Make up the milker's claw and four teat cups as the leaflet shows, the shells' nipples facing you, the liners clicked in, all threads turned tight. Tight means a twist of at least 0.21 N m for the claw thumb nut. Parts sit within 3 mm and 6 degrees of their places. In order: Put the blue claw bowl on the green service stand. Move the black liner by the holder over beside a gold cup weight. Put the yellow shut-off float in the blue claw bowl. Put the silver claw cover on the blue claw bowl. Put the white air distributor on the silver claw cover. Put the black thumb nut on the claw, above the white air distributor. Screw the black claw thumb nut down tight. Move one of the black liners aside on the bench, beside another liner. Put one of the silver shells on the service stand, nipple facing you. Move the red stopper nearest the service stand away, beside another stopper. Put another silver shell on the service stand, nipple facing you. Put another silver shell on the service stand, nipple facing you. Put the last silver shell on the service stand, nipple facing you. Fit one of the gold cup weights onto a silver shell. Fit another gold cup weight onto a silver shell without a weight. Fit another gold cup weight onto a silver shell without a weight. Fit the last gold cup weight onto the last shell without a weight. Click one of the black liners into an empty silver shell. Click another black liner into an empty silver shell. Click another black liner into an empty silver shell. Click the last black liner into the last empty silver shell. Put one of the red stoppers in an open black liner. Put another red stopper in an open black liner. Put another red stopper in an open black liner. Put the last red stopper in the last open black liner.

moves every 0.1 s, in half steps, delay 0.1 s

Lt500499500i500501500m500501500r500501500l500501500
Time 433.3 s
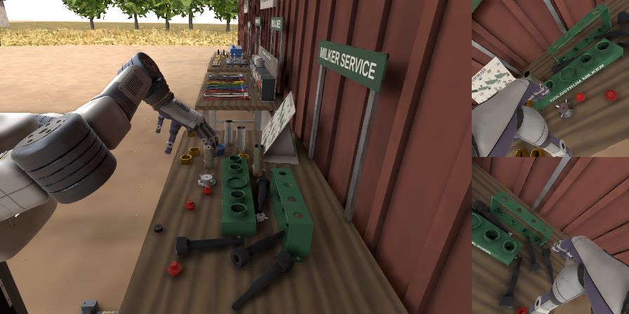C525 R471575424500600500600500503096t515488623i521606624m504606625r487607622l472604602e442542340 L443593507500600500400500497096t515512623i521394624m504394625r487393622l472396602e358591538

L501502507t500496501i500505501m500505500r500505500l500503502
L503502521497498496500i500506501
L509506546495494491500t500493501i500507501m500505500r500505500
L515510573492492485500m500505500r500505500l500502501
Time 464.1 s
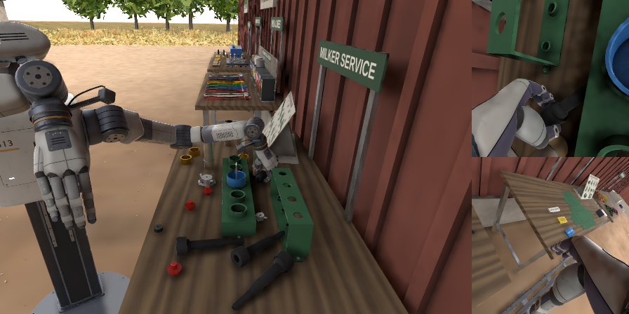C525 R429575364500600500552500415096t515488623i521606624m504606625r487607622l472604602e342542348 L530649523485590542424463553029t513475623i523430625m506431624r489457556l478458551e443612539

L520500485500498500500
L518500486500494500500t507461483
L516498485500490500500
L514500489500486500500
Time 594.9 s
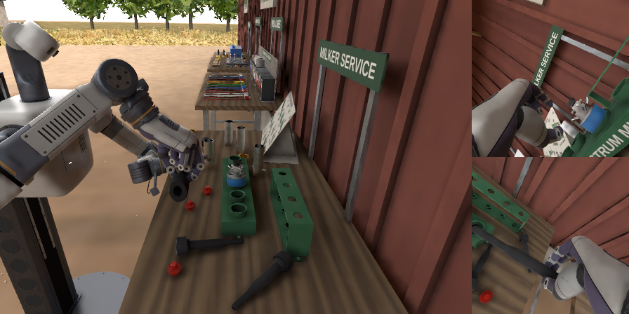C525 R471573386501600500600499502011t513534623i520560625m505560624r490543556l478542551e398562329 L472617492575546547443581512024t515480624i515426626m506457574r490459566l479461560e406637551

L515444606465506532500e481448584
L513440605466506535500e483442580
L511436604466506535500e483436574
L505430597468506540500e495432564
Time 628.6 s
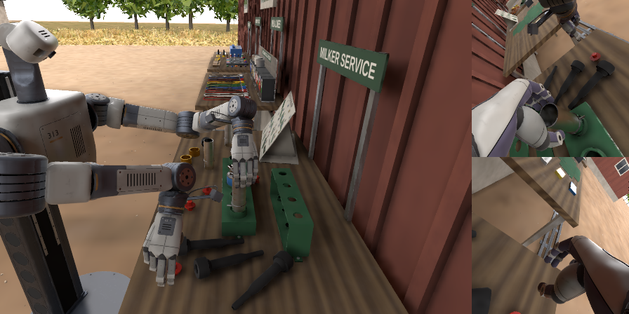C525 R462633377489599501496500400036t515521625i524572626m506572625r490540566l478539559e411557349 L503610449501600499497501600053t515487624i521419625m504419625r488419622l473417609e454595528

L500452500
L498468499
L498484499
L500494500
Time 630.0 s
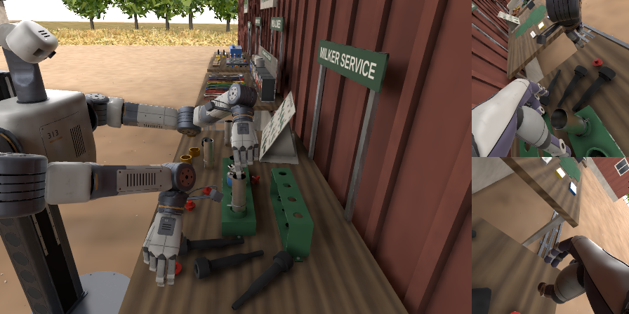C525 R462633377489599501496500400036t515521625i524572626m506572625r490540566l478539559e411557349 L503601449501600499497501600071t515511623i516395624m506456579r490460575l479461576e455590526

Lr500499495l501500495
Lr500500498
Lr500500498
Lr500500498l500500499
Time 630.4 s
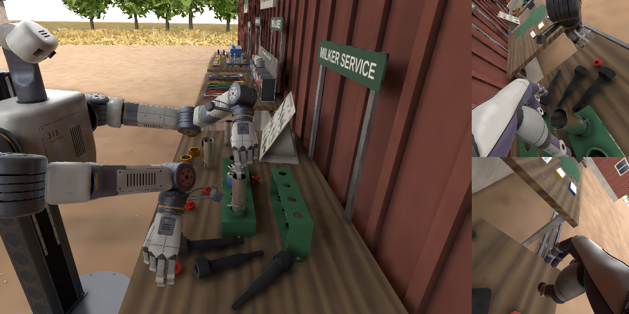C525 R462633377489599501496500400036t515521625i524572626m506572625r490540566l478539559e411557349 L503601449501600499497501600072t515513623i515395624m506456574r490461568l479462561e455590526

Lt500496501i500506501l500499498
L503496508500498500500t500488502i500517502
L506490520499496502500t500489501i500517501
L514482546499490502500t500487500i500513500
L523476570499486502500t500490500i500511500
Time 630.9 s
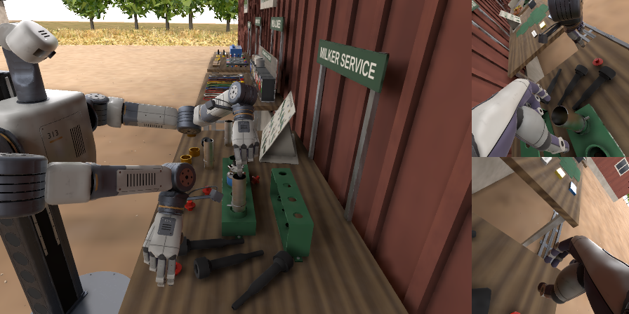C525 R462633377489599501496500400036t515521625i524572626m506572625r490540566l478539559e411557349 L503600452501600499495501600052t515501625i515411625m506456574r490460566l479461559e455590527

L528472592499482502500t500488500i500513500
L532472603498480504500t500487500i500512500
L533478610500480504500t500489500i500512500e484482559
L534486611500480504500t500490500i500505500e483482556
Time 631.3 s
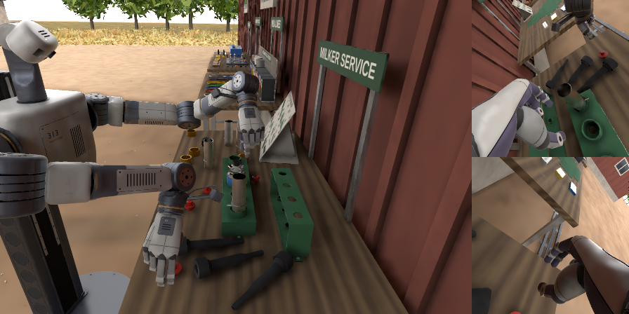C525 R462633377489599501496500400036t515521625i524572626m506572625r490540566l478539559e411557349 L509595470499600498482502598031t515487625i515426625m506457574r490460566l479461559e453588537

L534496611501478503500t500491500i500505500
L535504609499478502500t500501500i500502500
L533522608498478504500t501493499i501512498m500500499r500500499l500500499
L532538603500478504500t500498500i500501500m500500501r500499500l500501500
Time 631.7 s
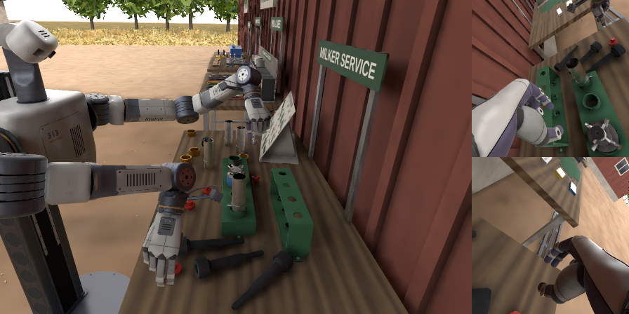C525 R462633377489599501496500400036t515521625i524572626m506572625r490540566l478539559e411557349 L516594493497600497468502595021t515480625i515431625m506457574r490460566l479461559e449586547

L528560592500476504500t501487498i501509498m500500499r500499499l500500499
L525576578501476503500t499499500i499495501m500500501r500500501l500500501
L520594567501478503500t499499500
L518600557499480502500t499503501
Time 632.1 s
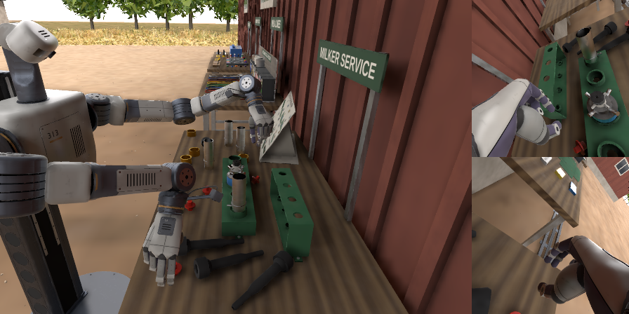C525 R462633377489599501496500400036t515521625i524572626m506572625r490540566l478539559e411557349 L521607511495600496453501588011t515472624i516436625m506457574r490460566l479461559e444590555

L516602551498480504500e472534527
L515600549501480503500
L512592536501484503500
L506584520
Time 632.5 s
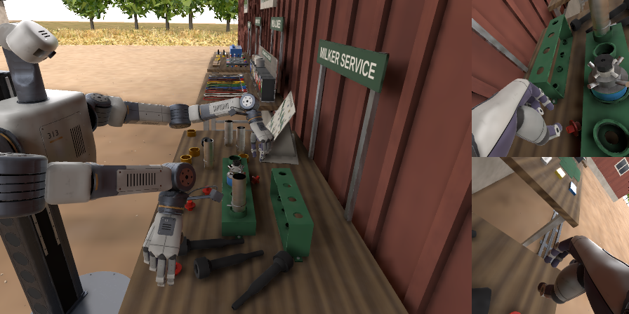C525 R462633377489599501496500400036t515521625i524572626m506572625r490540566l478539559e411557349 L524627521493600495441500581015t515475625i515432626m506457574r490460566l479461560e439597561

L503566508500496500500
L502544501
L500522500
hold
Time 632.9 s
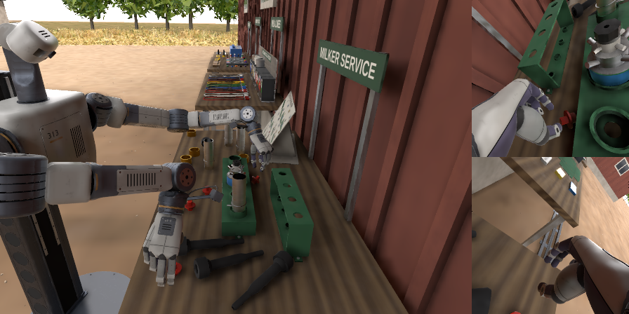C525 R462633377489599501496500400036t515521625i524572626m506572625r490540566l478539559e411557349 L525639523493600495439500579015t515475625i515432626m506457574r490460566l479461560e437602561

hold
L501512498
L499526497
L499540497
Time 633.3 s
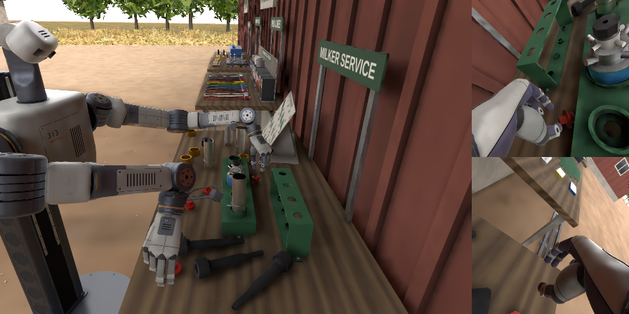C525 R462633377489599501496500400036t515521625i524572626m506572625r490540566l478539559e411557349 L525641523493600495439500579015t515475625i515432626m506457574r490460566l479461560e436603561

L499546497
L501540498
L500530500
L500514500
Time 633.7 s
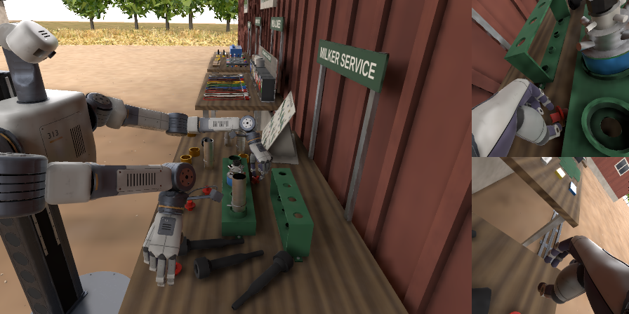C525 R462633377489599501496500400036t515521625i524572626m506572625r490540566l478539559e411557349 L525650522493600495439500579015t515475625i515432626m506457574r490460566l479461560e436606560

hold
L500500500
Lt500494500i500505500
hold
Lt500494500i500506500
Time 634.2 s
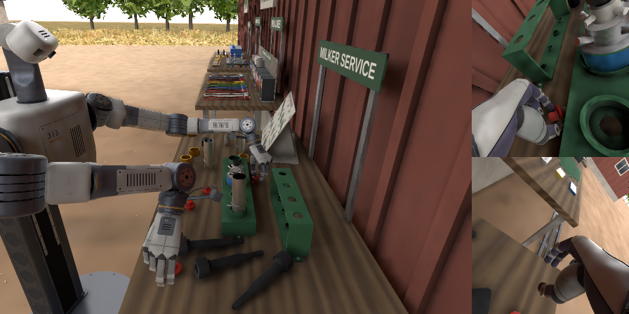C525 R462633377489599501496500400036t515521625i524572626m506572625r490540566l478539559e411557349 L525651522493600495439500579012t515472625i515434626m506457574r490460566l479461560e436607559

Lt500495500i500506500
Lt500495500i500506500
Lt500499500i500503500
Lt501494498i501506498m500500499r500500499l500500499
Lt501488496i502511496m500500497r500500497l500500497
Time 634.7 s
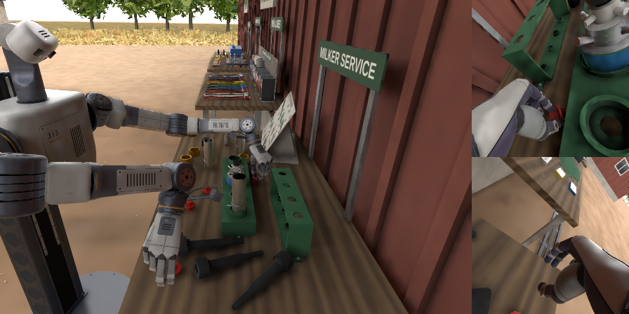C525 R462633377489599501496500400036t515521625i524572626m506572625r490540566l478539559e411557349 L525651522493600495439500579005t515468625i515439626m506457574r490460566l479461560e436607559

Lt502484494i503514494l501500497
Lt501487496i502511496m500500497r500500497
Lt501493498i501506498m500500497r500500497l501499497
Lt500495499i500505499m500500497r500500497
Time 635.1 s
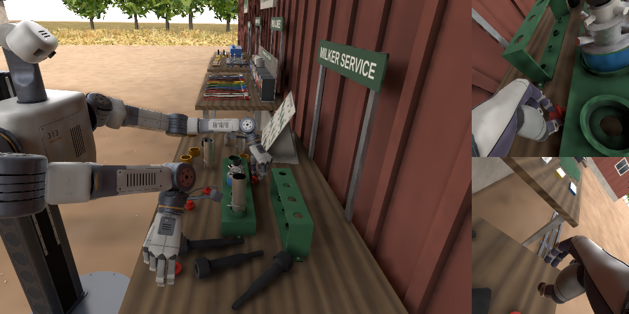C525 R462633377489599501496500400036t515521625i524572626m506572625r490540566l478539559e411557349 L524651522493600495439500579003t515466624i516441625m506456571r490460563l479461557e436607559

Lm500500497r500500497
Lm500500497l500500498
L500494500i501506498m500500497r500499498l500499498
L500482500
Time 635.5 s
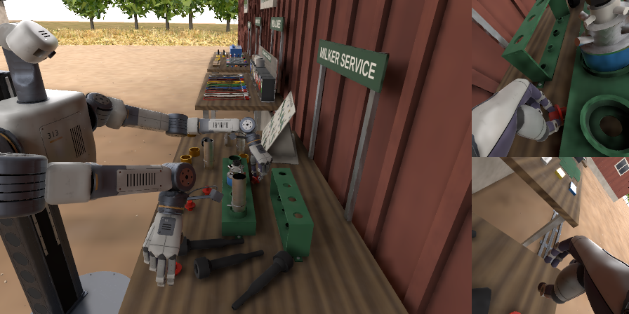C525 R462633377489599501496500400036t515521625i524572626m506572625r490540566l478539559e411557349 L524651522493600495439500579004t515467624i516440626m506456568r491460560l479460554e436607559

L500458500501500498500
L500430500t501493498m500499499r499499499
L496408498502506490500e496464522
L490394498507516475500
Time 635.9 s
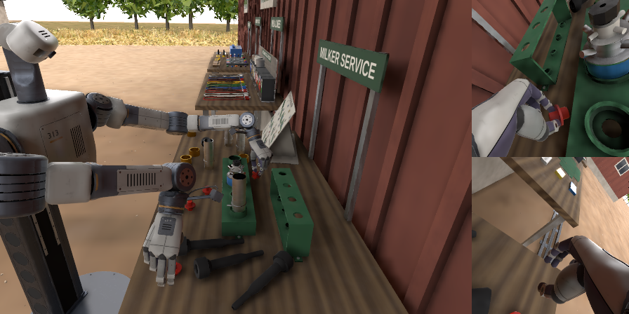C525 R462633377489599501496500400036t515521625i524572626m506572625r490540566l478539559e411557349 L525643522494600495439500579004t515467625i516441625m507456566r490459558l479459553e436604561

L467408500512524464500
L431436501513528458500
L400470502513528458500t501492498i501507498
L385490501513528458500t501491497i501509497m500500499r500499499l500500499
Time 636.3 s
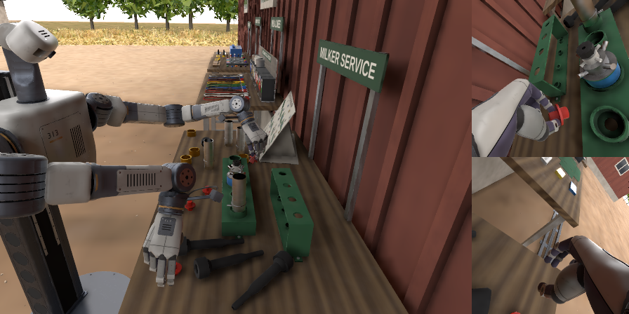C525 R462633377489599501496500400036t515521625i524572626m506572625r490540566l478539559e411557349 L519625522516599502451506587004t515467624i516440625m507455565r490459558l479459553e428599572

L378500501512528459500t501490497i501510497m500500498
L377504498512528459500t502488496i502511496r500499498
L377510498512530459500t501487496i502513496
L377522498512530459500i502513495m500500499r500499499l500499499e399324528
